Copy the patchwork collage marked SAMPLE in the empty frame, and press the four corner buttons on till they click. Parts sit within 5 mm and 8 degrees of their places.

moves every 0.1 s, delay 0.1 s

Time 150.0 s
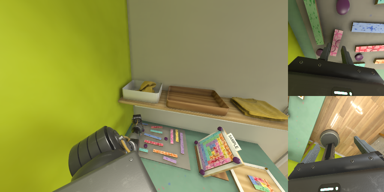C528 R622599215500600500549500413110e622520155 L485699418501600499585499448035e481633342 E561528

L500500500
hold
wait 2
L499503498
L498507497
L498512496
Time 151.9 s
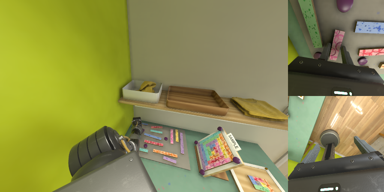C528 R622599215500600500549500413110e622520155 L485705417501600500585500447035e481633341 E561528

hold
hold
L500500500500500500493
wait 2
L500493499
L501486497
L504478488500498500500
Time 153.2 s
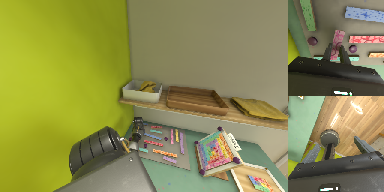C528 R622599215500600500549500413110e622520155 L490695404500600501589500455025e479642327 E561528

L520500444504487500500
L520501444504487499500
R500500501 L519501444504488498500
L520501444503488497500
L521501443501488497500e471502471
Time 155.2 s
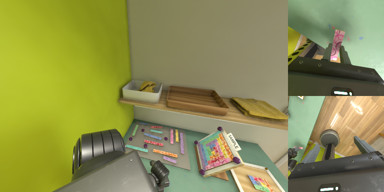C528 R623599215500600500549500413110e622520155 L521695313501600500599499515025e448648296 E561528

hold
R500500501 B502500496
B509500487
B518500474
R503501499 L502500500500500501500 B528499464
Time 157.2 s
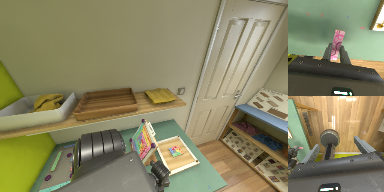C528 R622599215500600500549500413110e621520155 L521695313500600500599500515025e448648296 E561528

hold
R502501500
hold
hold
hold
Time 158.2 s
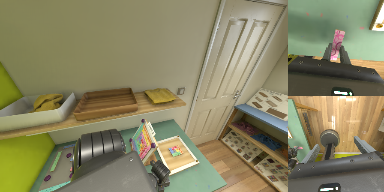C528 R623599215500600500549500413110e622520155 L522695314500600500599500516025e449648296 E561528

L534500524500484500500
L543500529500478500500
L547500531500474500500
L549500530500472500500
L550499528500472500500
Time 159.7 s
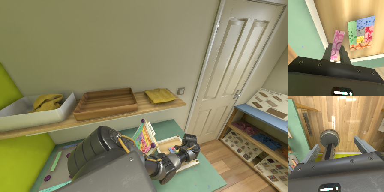C528 R622599215500600500549500413110e621520155 L579696362499600499511501599025e523632314 E561528

L478500554501473500500
L478500550501475500500
L481501542501482500500
L485503534500490500500
L491505523
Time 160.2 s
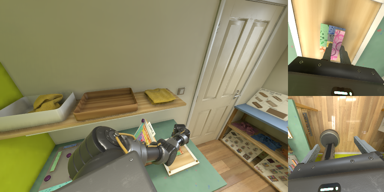C528 R623599215500600500549500413110e622520155 L570696386500600500472500596025e528621328 E561528

L494505515
L497504506
hold
hold
hold
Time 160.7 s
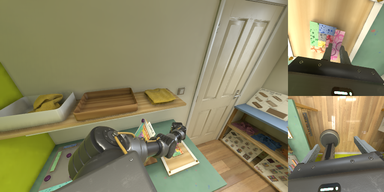C528 R623599215500600500549500413110e622520155 L568698391500600500470500595025e528617334 E561528

hold
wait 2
L498500502
L497500504
L498501504
L499504502
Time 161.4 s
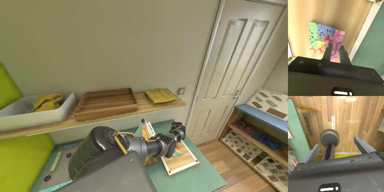C528 R623599215500600500549500413110e622520155 L567698392500600500470500595025e528617335 E561528

L500507501
L500508500
L500507500501500500500
L500506499
L500504499
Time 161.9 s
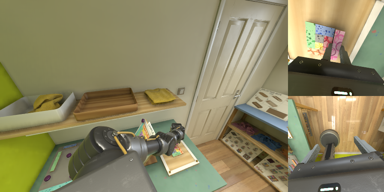C528 R623599215500600500549500413110e622520155 L567701393500600500470500595025e528615336 E561528

hold
L500500499
hold
L500500499
L500500499500500500510
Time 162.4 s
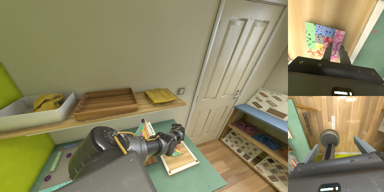C528 R623599215500600500549500413110e622520155 L567702392500600500470500595025e528616336 E561528

L500500500500500500506
L500500500
hold
hold
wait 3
L501494498
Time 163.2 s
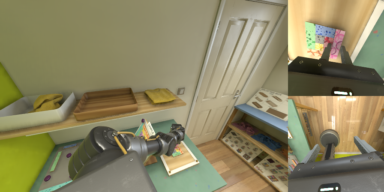C528 R623599215500600500549500413110e622520155 L567702392500600500470500595031e528616336 E561528

L502488495
L506484483500502500500e498518479
L510485468500504500504
L515490453500509500500
L518495446500512500500
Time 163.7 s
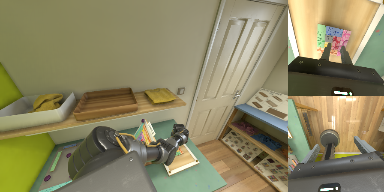C528 R623599215500600500549500413110e622520155 L569697386500600501473499596031e527622328 E561528

L517500443499515501500
L515500443499515501500
L509501443499515501500
L502501443500515500500e475523477
L490501444500515500500
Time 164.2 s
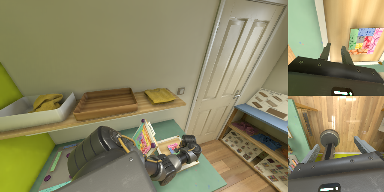C528 R622599215500600500549500413110e621520155 L577695356500600500498500600035e524632313 E561528

L479500446500515500500
L468500452499515500500
L460501457499515500500
L454501462499515501500
L452501466499515501500
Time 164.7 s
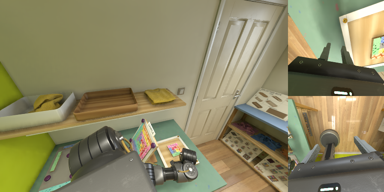C528 R623599215500600500549500413110e622520155 L564695331500600501524499597035e501644310 E561528

L449501469499515501500
L448501472499515500500
L445500476499515500500
L445500479500515500500
L445500482500515501500
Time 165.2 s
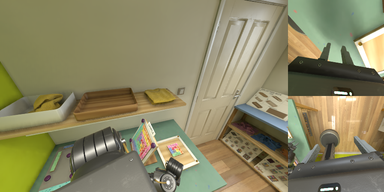C528 R623599215500600500549500413110e622520155 L541696318500600500546500589035e472647314 E561528

L448500484500513501500
L455500487500509501500
L464501489500505500500
L476500493
L484500496
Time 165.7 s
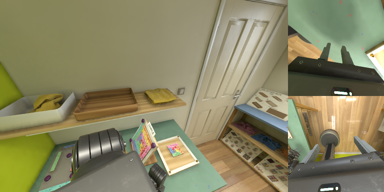C528 R623599215500600500549500413110e622520155 L516696310500600500562500578035e449644315 E561528

L493500499
L497501499
hold
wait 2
B499500504
B496500516
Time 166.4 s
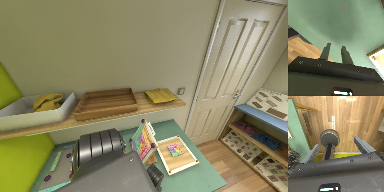C528 R623599215500600500549500413110e622520155 L513696309500600500562500578035e444642315 E561528

B491500533
R498499502 B486499550
L497500501 B482499563
B480499570
B480499570
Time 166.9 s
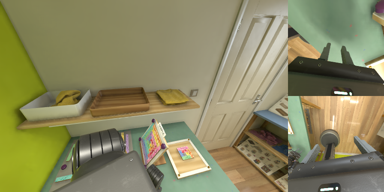C528 R622599216500600500549500413110e621520156 L512696309500600500562500578035e443642315 E561528

R501500499 B481499568
R502501499 B484499558
B488499545
R501501499 B492500528
L502500500
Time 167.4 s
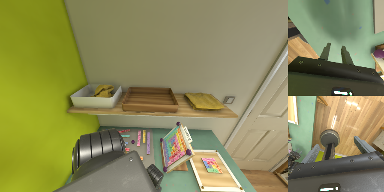C528 R623599216500600500549500413110e622520156 L513696309500600500562500578035e444642315 E561528

R501500498
hold
hold
hold
hold
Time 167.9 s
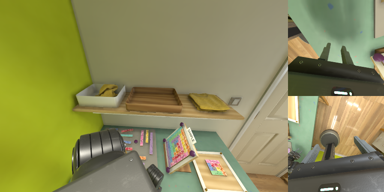C528 R622599216500600500549500413110e621520156 L513696309500600500562500578035e444642315 E561528

L498500508500499500500
L496500516500497500500
L493500530500493500500e496502489
L490500542500488500500e496504482
L486500550500485500500e499506478
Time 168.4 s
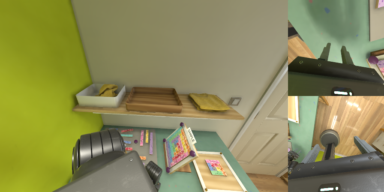C528 R623599215500600500549500413110e622520155 L512696313500600500560500580035e443643313 E561528

L483500553500484500500e504506483
L481500554501484500500e508506485
L478500553501483500500e510505490
L471500546501484501500e508504488
L466500539500485501500
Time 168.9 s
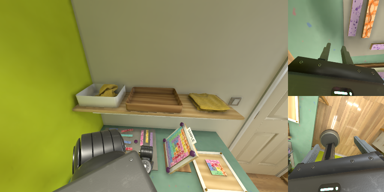C528 R623598215500600500549500413110e622520155 L503695341501600500535500594035e446646304 E561528

L465502529500488501500
L469504523501491500500
L479507514
L488509508e510504489
L495507503e508503492
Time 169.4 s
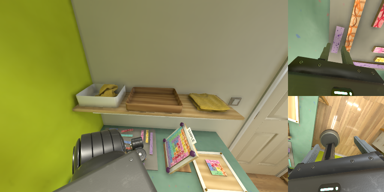C528 R623599215500600500549500413110e622520155 L489697355501600500517500599035e449647300 E561528

Le503502496
hold
hold
hold
hold
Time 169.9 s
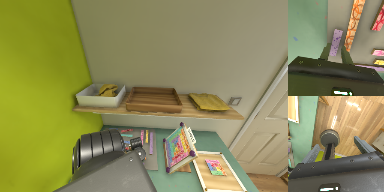C528 R623599215500600500549500413110e622520155 L487699355500600500517500599035e450648298 E561528

hold
L502503499
L502507498
L502511498
L501513499
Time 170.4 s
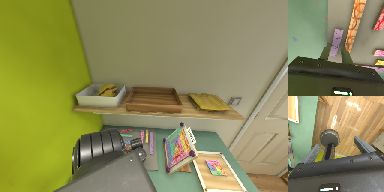C528 R623598215500600500549500413110e622520155 L488700355500600500517500599035e452648297 E561528

L501512500
L500510500
L500505500
L499502500
hold
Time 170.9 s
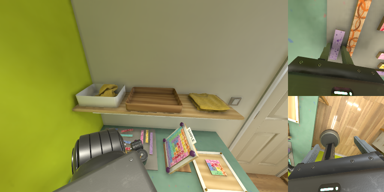C528 R622599215500600500549500413110e621520155 L488705355500600500517500599035e458650293 E561528

L500500500500500500486
hold
L500500500
hold
L500500500500500500493
hold
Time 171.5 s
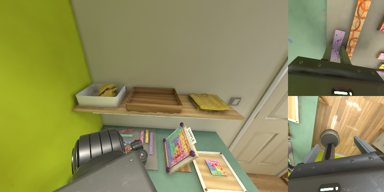C528 R623599215500600500549500413110e622520155 L488705355500600500517500599025e459650293 E561528

hold
L501492500
L503484499500501500500
L511477496500507500500
L521477491500514500500
L530483487500522500500
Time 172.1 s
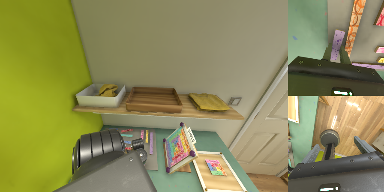C528 R623598215500600500549500413110e622520155 L491699354500600501523500597025e452648297 E561528

L534491485499526500500
L535496480499528500500
L532498476500528500500
L525500470500528499500
L518500465500528499500
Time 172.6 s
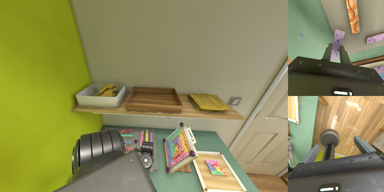C528 R622599215500600500549500413110e621520155 L505695346499600500559500581025e450647302 E561528

L512500461500528499500
L508500460500529500500
L506500460499528500500
L506500461499528500500
L506500460499528500500
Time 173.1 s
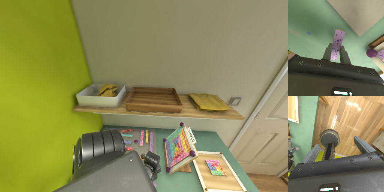C528 R623599216500600500549500413110e622520155 L512695325500600501592500539025e445647297 E561528

L507500461500528500500
L508500463500523500500
L508500466499517500500
L507500473499509500500e500499507
L505500482e501499506
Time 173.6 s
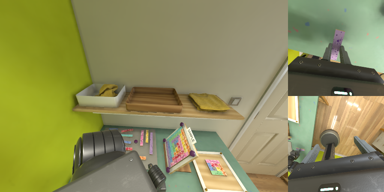C528 R623598216500600500549500413110e622520155 L515695307499600500600501500025e442645298 E561528

L503500491e501499503
Le500500499
L500499500500500499500
hold
hold
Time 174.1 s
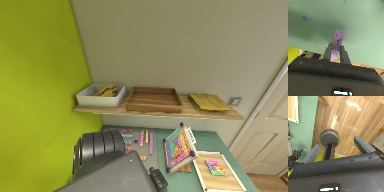C528 R623599215500600500549500413110e622520155 L516695303500600500600500499025e442645300 E561528

B502500497
B508500488
B518500473
R502501500 L502501500 B528499457
B536498442
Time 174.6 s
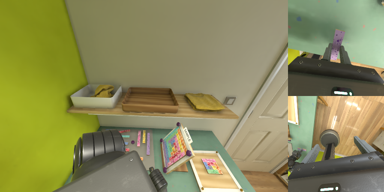C528 R623598216500600500549500413110e623520157 L517695304501600500600499499025e441645299 E561528

R505502499 L504501500500501501500 B543497431
R503501498 B549496425
L501499499 B552496421
B552496421
B552496421
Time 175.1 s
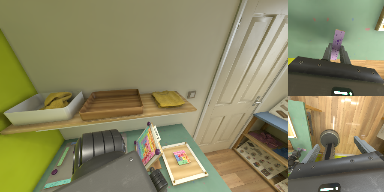C528 R622599215500600500549500413110e621520157 L517696303500600500600500499025e437645297 E561528

R500500499 B550496425
B545496433
B538497444
B530498457
R496498500 B520499472
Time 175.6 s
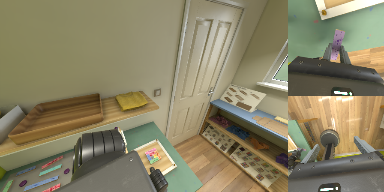C528 R622599215500600500549500413110e620521156 L516696303500600500600500499025e438645298 E561528

L497500500 B510499486
R496498502 L496500500500499499500
hold
hold
hold
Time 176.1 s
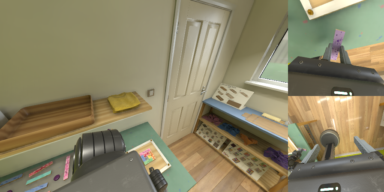C528 R623598216500600500549500413110e622520155 L517696303501600500600499499025e442645300 E561528

hold
hold
hold
hold
L502500507500499500500 B500500500
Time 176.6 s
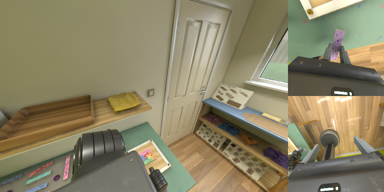C528 R623599216500600500549500413110e621520155 L516696303500600500600500499025e441645300 E561528

L505499517500498500500
L510499531500494500500
L512499543500490500500
L510500553502487499500
L505500558503486498500
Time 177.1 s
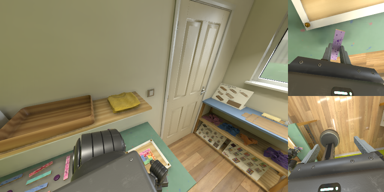C528 R623599216500600500549500413110e622520156 L520695317501600500600499509025e447647298 E561528

L495500560505486498500
L486499559506486498500
L476499555507486498500
L468499550507486498500
L460499542506486500500
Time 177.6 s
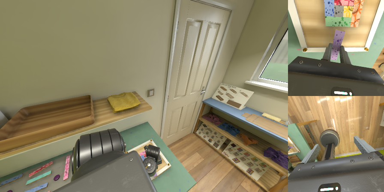C528 R623599216500600500549500413110e622520155 L515695345504600508594494532025e454649297 E561528

L455500535505487501500
L457501527503490502500
L464503520500493502500
L475506513496496502500
L485508506492498501500
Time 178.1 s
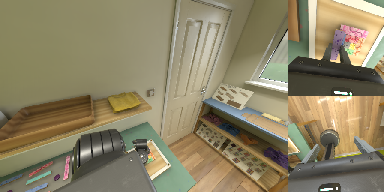C528 R623599216500600500549500413110e622520155 L496696359501599512587493548025e454649294 E561528

L493506502
L498502501497500501500
L499500500
hold
hold
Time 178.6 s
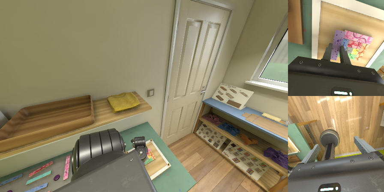C528 R623599216500600500549500413110e622520155 L493698360499600505587498549025e456649295 E561528

hold
hold
L500502500497501499500
L499504501495501499500
L500507501
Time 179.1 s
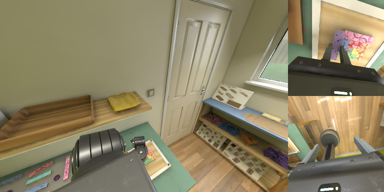C528 R623599216500600500549500413110e622520155 L493698360500600503587498548025e457650295 E561528

L500509500498500500500
L500508500
L500506500
L501503500
L501502501
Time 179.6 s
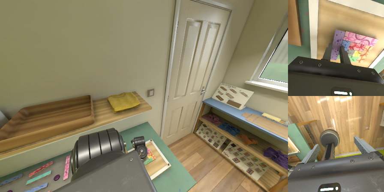C528 R623599216500600500549500413110e622520155 L493702360500600500588500548025e462650295 E561528

hold
L501500501
hold
L500500500500500500510
L500500500500500500506
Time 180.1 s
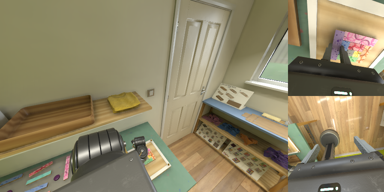C528 R623599216500600500549500413110e622520155 L493702361500600500588500548025e462650295 E561528

hold
hold
hold
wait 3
L501493500504500501500
L503486498508501501500
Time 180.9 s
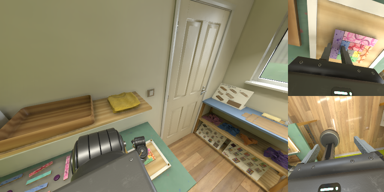C528 R623599216500600500549500413110e622520155 L493702361500600500588500548031e463650295 E561528

L510483488509504500500
L517485476506509499504
L525490464503515499500e475495496
L529496456500519500500e481496496
L529500450498522500500e486497493
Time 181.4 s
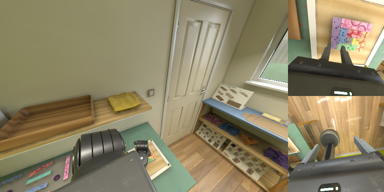C528 R623599216500600500549500413110e622520156 L500695353501599511592495538031e451648293 E561528

L526501448496523500500e489497493
L522500446496523500500e488497495
L519500445496523501500
L515500445496522502500
L511500448495520503500
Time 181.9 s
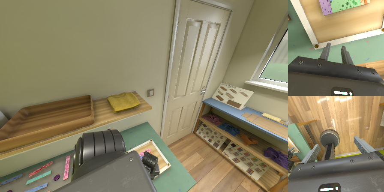C528 R623599216500600500549500413110e622520156 L511695327503600506600497501035e443646292 E561528

L507500455496516502500
L505500464497511501500
L503500473
L502500482499502500500
L501500491
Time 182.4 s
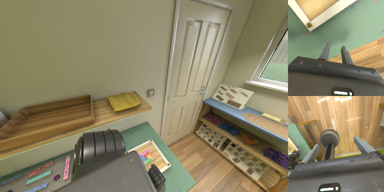C528 R623599216500600500549500413110e622520155 L515695306500600501597500477035e440645296 E561528

hold
hold
L500500500 B499500501
B495500508
B485500520
